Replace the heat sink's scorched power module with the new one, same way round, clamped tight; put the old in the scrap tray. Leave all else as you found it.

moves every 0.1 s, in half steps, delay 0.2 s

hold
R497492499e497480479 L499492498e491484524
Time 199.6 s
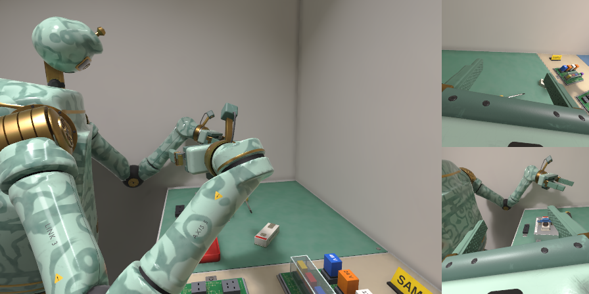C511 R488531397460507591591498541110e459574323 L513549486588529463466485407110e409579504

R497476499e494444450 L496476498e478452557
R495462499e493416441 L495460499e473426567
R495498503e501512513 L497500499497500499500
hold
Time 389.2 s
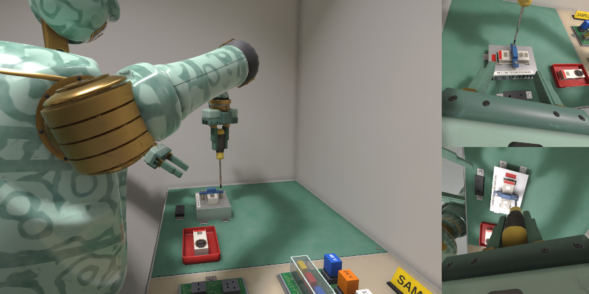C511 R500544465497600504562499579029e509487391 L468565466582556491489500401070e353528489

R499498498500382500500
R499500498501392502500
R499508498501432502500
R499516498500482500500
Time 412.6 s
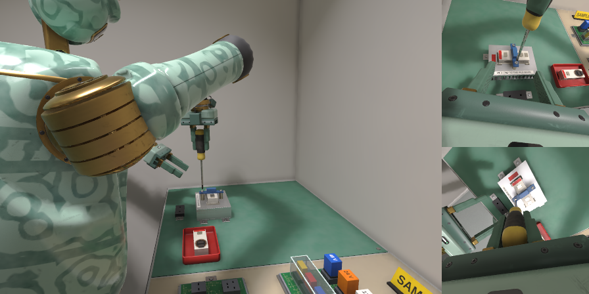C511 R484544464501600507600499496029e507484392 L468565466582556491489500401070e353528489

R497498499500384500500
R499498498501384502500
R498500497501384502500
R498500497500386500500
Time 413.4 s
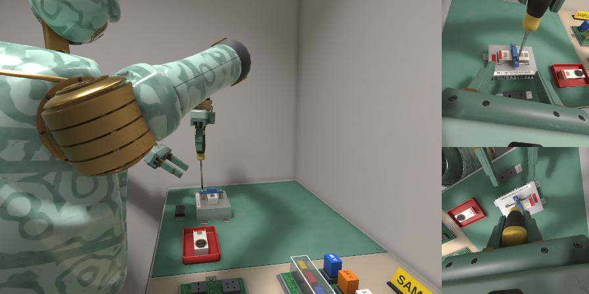C511 R483544463495600500487499599029e505485394 L468565466582556491489500401070e353528489

R499500498501392502500
R501508497500432500500
R501516497499484498500
R499512498500544500500
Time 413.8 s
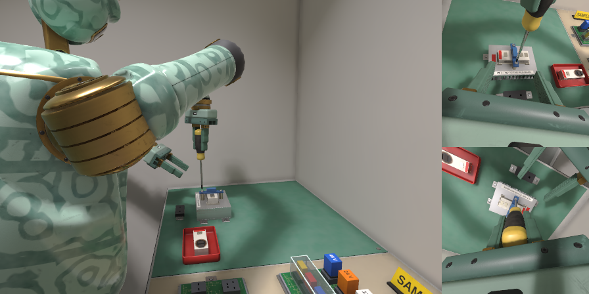C511 R484544463497600496420500560029e502485395 L468565466582556491489500401070e353528489

R500508500502592499500
R499508503499612498500
R499504503499616498500
R501504502499616498500
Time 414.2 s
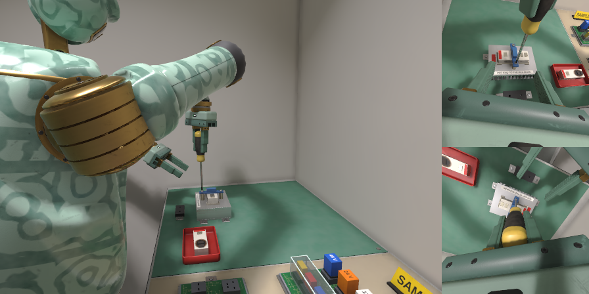C511 R483546463496600498459500591029e504486394 L468565466582556491489500401070e353528489

R503504501502616499500
R503504501502616499500
R501504502499616498500
R502504503499616498500
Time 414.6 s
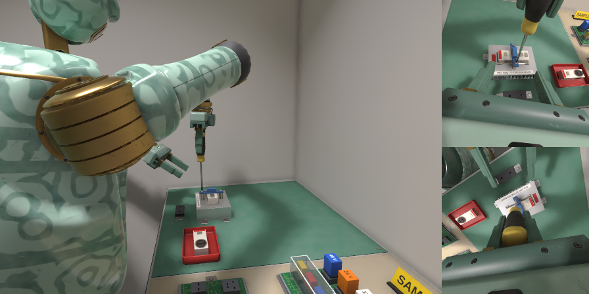C511 R483546463495600504543499590029e507486392 L468565466582556491489500401070e353528489

R503504501501616497500
R503504501501616497500
R503504501502616499500
R503504501501616497500
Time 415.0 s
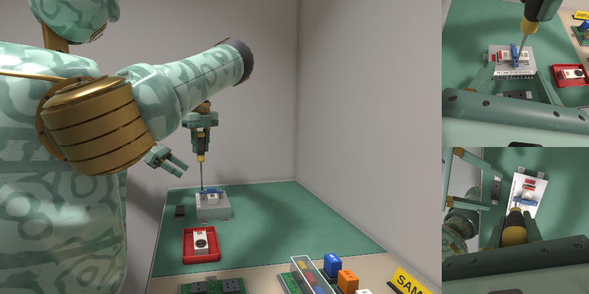C511 R484546463499600506593499536029e507485392 L468565466582556491489500401070e353528489

R503504501501616497500e497506507
R503504498499618498500
R503504498500618500500
R502504499502616499500
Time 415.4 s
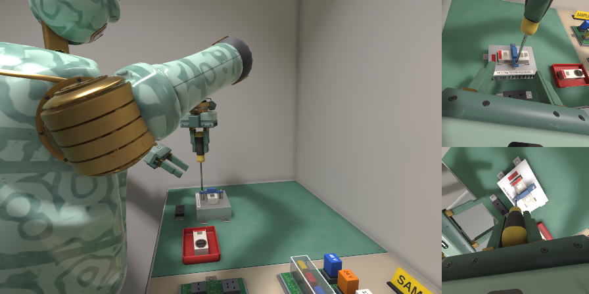C511 R484546463505600506582499443029e506485393 L468566466582556491489500401070e353528489

R501504497501616497500
R502504499499616498500
R502504499499616498500
R501504497501616497500
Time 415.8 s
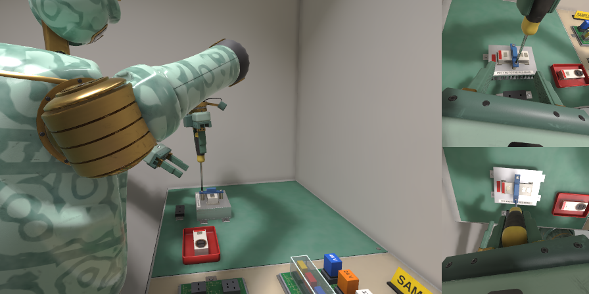C511 R484546463507600502521501402029e504486394 L468565466582556491489500401070e353528489

R501504497501616497500
R499504498500618500500
R499502498500610500500
R500494500499568498500
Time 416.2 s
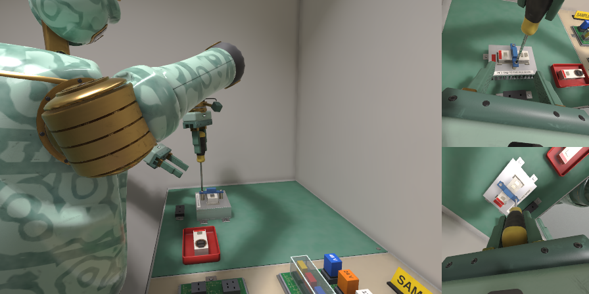C511 R484546463506600497440501420029e502487396 L468565466582556491489500401070e353528489

R500486500500518500500
R500486500502458499500
R502494499502408499500
R502498499500388500500
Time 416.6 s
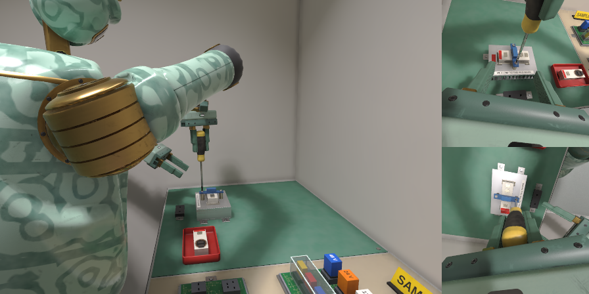C511 R484544463505600496421502439029e502486396 L468565466582556491489500401070e353528489

R501498502500386500500
R501498502500386500500
R500498500500386500500
R500498500501386502500
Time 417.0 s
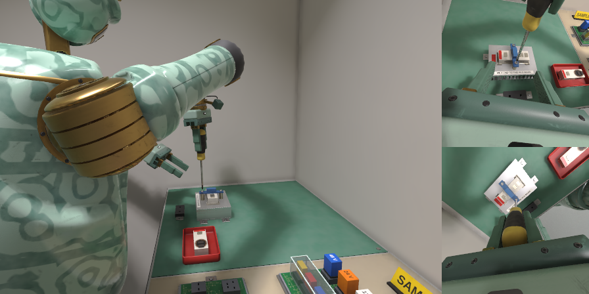C511 R484544463508600500483501401029e503485394 L468565466582556491489500401070e353528489

R498498501501384502500
R498500501500384500500
R498498501500386500500
R498498501501386502500
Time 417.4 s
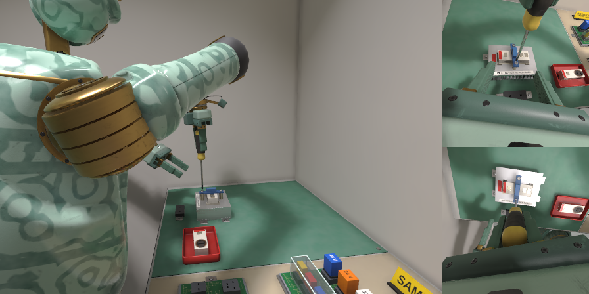C511 R484544463506600505565500424029e506484393 L468565466582556491489500401070e353528489

R499500498501384502500
R497500499500384500500
R497498499500384500500
R497498499500386500500
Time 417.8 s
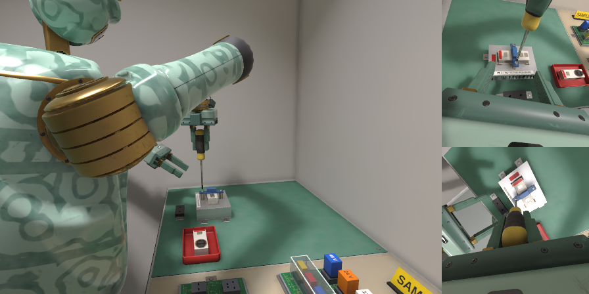C511 R484544464501600507600499500029e507484392 L468565466582556491489500401070e353528489

R499498498501386502500
R498498497501384502500
R498498497500384500500
R499500498500386500500
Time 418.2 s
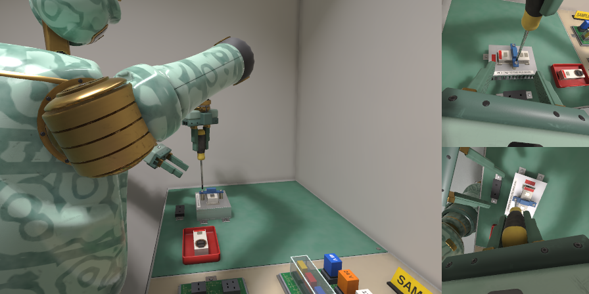C511 R484544463496600505556499583029e507485392 L468565466582556491489500401070e353528489

R499500498500384500500
R498500497500384500500
R498498497500392500500
R499498498500434500500
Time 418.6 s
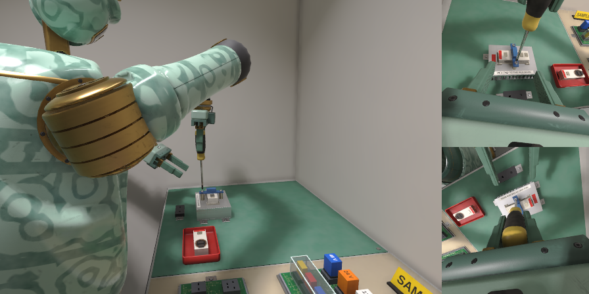C511 R484545463495600500483499599029e505485394 L468565466582556491489500401070e353528489

R499498498500476500500
hold
hold
R499508498500504500500
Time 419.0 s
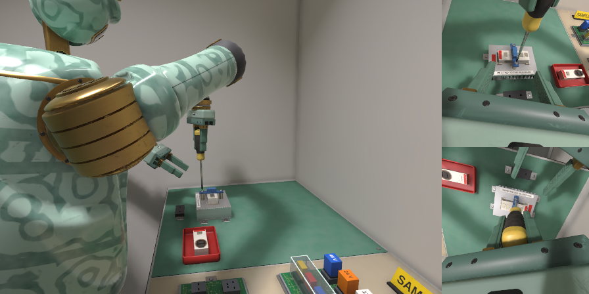C511 R483544463496600497446500584029e503485394 L468565466582556491489500401070e353528489

R499514498500514500500
R500510500500552500500
R501502502500592500500
R501502502500612500500
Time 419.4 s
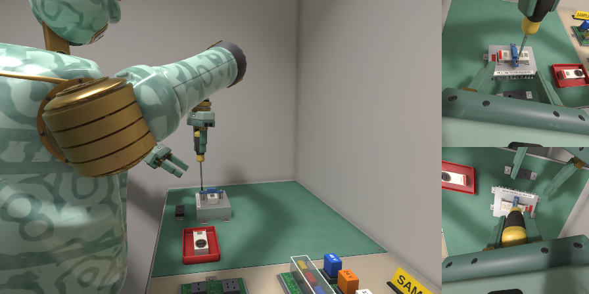C511 R483546463496600498454500589029e504486394 L468565466582556491489500401070e353528489

R501502502500614500500
R501502502500614500500
R501502502500616500500
R501502502502616499500
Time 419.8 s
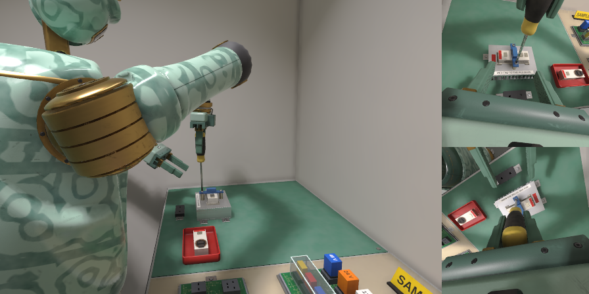C511 R483546463495600503533499594029e507486392 L468565466582556491489500401070e353528489

R501502502502614499500
R501502502500616500500
R501502502500616500500
R503502501502616499500
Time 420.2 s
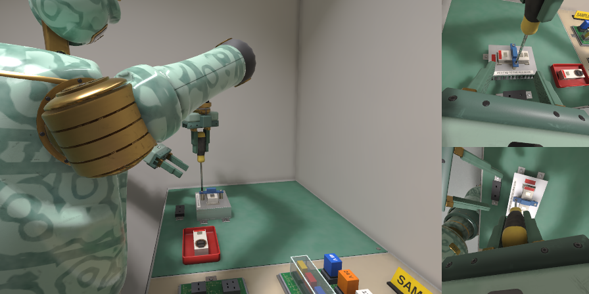C511 R484546463498600507593499536029e508485392 L468565466582556491489500401070e353528489

R503502501502616499500e498504504 Le499500498
R503502501501616497500
R503502501501616497500
R502502499502614499500
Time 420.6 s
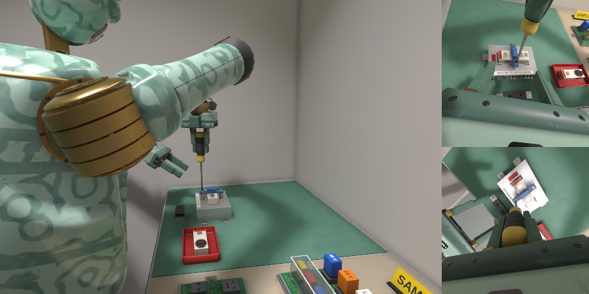C511 R484546463505600506582500443029e507485393 L468565466582556491489500401070e353528489

R502502499502616499500
R502502499501616497500
R500502500501616497500
R502502499501616497500
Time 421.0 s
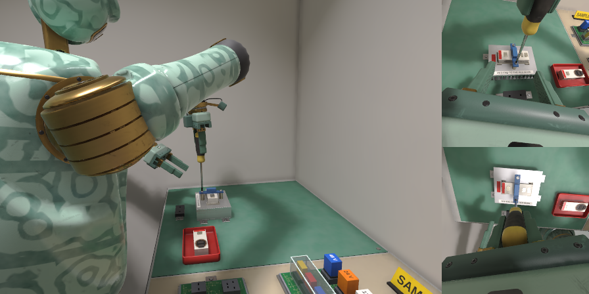C511 R484546463507600502511501401029e504486394 L468565466582556491489500401070e353528489

R502502499502614499500
R499502498501614497500
R499500498501608497500
R500492500499570498500
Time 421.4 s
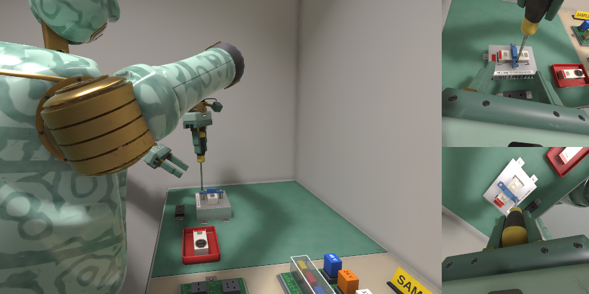C511 R484546463506600496432501427029e502487396 L468565466582556491489500401070e353528489

R502484499500518500500
R502482499502456499500
R499492498502408499500
R501498502500388500500
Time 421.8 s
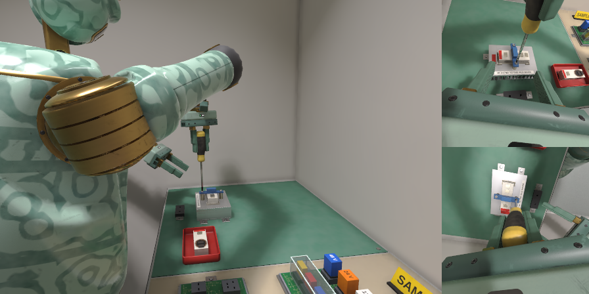C511 R484544463505600495416502445029e502486396 L468565466582556491489500401070e353528489

R501500502500386500500
R501500502500386500500
R500498500500386500500
R500498500501386502500
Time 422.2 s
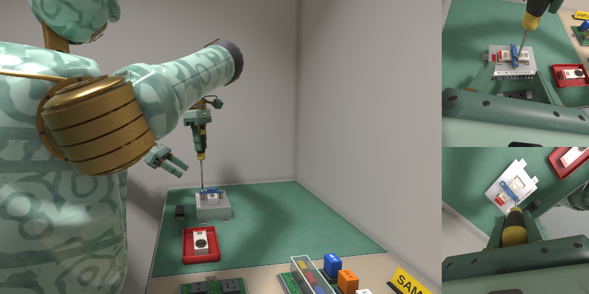C511 R484544463508600500484501401029e503484394 L468566466582556491489500401070e353528489

R500498500501384502500
R498498501500384500500
R498498501500386500500
R497498502501384502500
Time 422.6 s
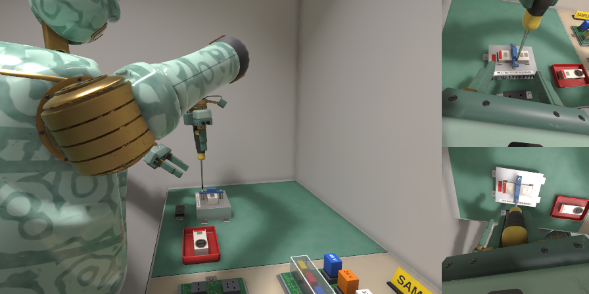C511 R484544463506600506572500431029e506484392 L468565466582556491489500401070e353528489

R497500499501384502500
R497500499500386500500
R497498499500384500500
R497498499501384502500
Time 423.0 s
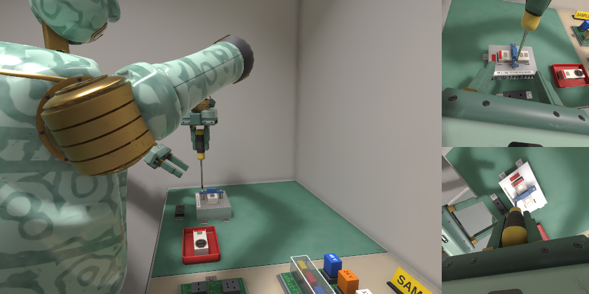C511 R484544464500600508599499511029e508484391 L468565466582556491489500401070e353528489

R498498497501384502500
R499498498500384500500
R496498498500384500500
R496500498501386502500
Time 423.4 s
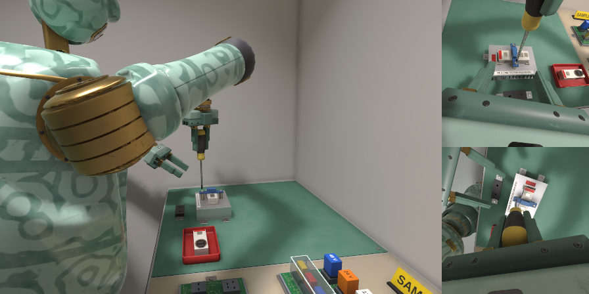C511 R484544464496600505564499577029e507485392 L468565466582556491489500401070e353528489

R498500497501386502500
R501498497500384500500
R501500497502392499500
R498508497500432500500
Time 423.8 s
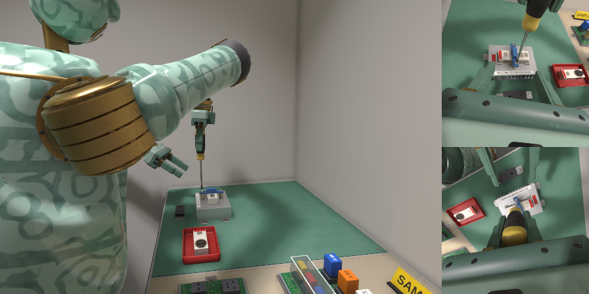C511 R483544463494600499484500599029e504485394 L468565466582556491489500401070e353528489

R501514497500484500500
R500512500500544500500
R501504502500590500500
R501504502499612498500
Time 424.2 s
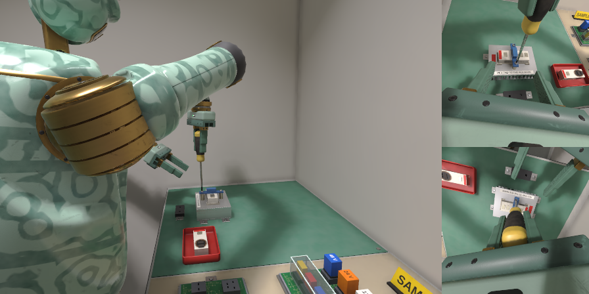C511 R483546463495600497451500587029e504486395 L468565466582556491489500401070e353528489

R501504502499618498500
R501504502501618497500
R501502502501616497500
R501502502502616499500
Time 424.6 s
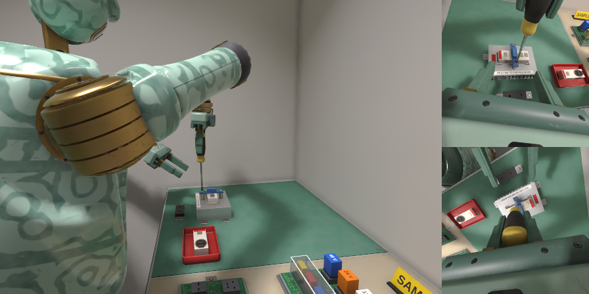C511 R483546463494600502530499595029e507486393 L468565466582556491489500401070e353528489

R503502501502618499500
R503502501500618500500e505502497
R503502501500618500500
R503502501499618498500
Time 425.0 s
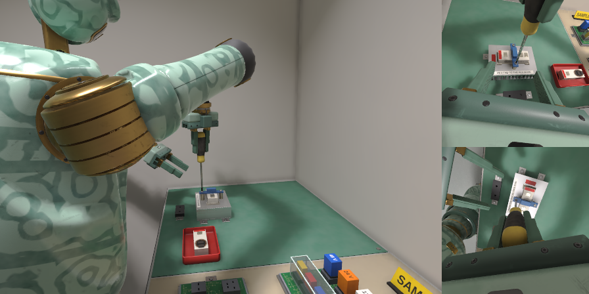C511 R484546463498600507592499539029e508486392 L468565466582556491489500401070e353528489

R503502501501618497500
R502502499501618497500
R502502499502618499500
R502502499502618499500
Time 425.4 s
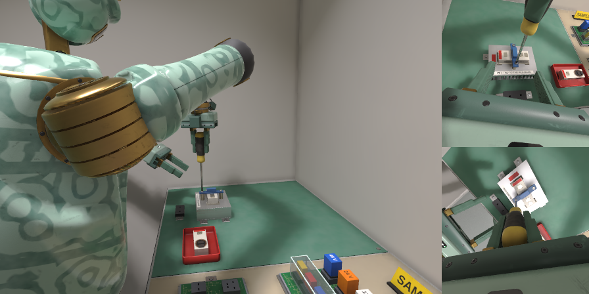C511 R484546464504600507589500454029e507485392 L468565466582556491489500401070e353528489

R502502499501618497500
R502502499501618497500
R502502499502618499500e492514510
R501502497502618499500
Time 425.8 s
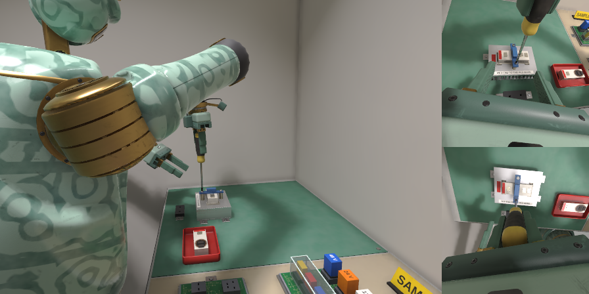C511 R484546463508600502522501403029e504485394 L468565466582556491489500401070e353528489

R499502498502616499500
R500502500499616498500
R500502500499610498500
R500502500502570499500
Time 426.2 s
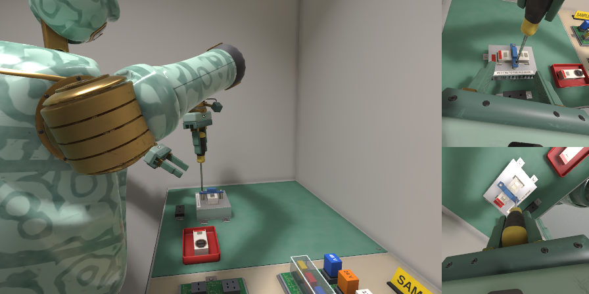C511 R484546463507600497440501420029e502488396 L468565466582556491489500401070e353528489

hold
hold
hold
R500494500502506499500
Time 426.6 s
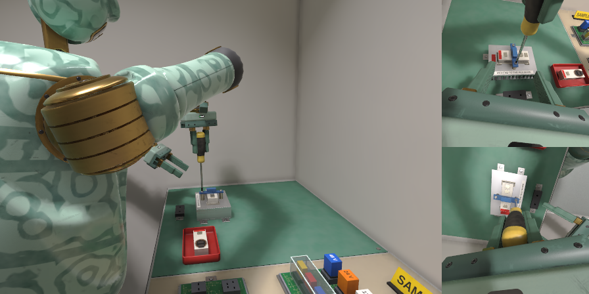C511 R484546463504600495413501451029e502488396 L468565466582556491489500401070e353528489

R500486500502500499500
R500486500502458499500
R500492500502410499500
R502498499500388500500
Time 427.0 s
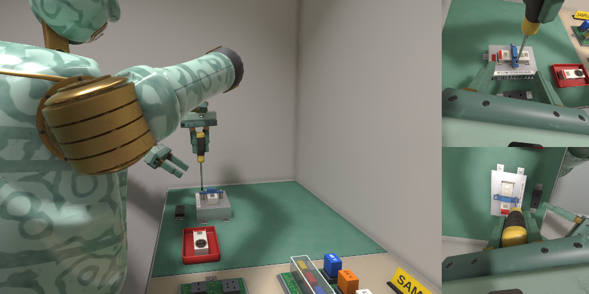C511 R484545463505600495415502448029e502487396 L468566466582556491489500401070e353528489

R503498501500384500500
R501498502500384500500
R498498501500386500500
R498498501501384502500
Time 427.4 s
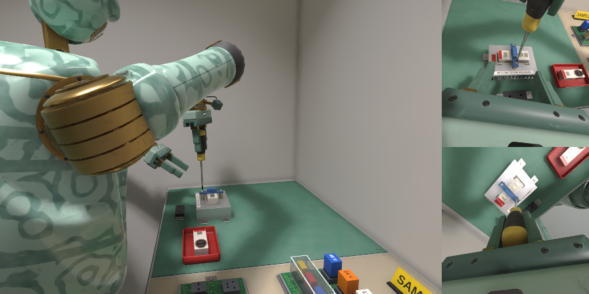C511 R484545463508600501492501400029e503485394 L468565466582556491489500401070e353528489

R501498502501384502500
R498498501500384500500
R498498501500384500500
R498498501500384500500
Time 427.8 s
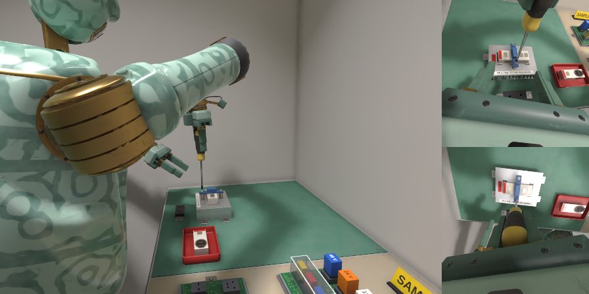C511 R484545463506600506563500422029e506484393 L468565466582556491489500401070e353528489

R497500499501384502500
R497500499501384502500
R497498499500384500500
R497498499500384500500
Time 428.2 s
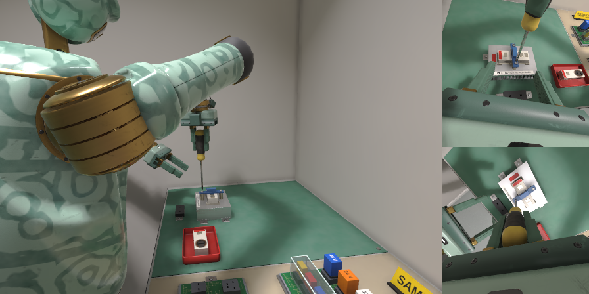C511 R484545464501600508600499499029e508485392 L468565466582556491489500401070e353528489

R498498497501384502500
R498498497501384502500
R499498498500384500500
R496500498500382500500
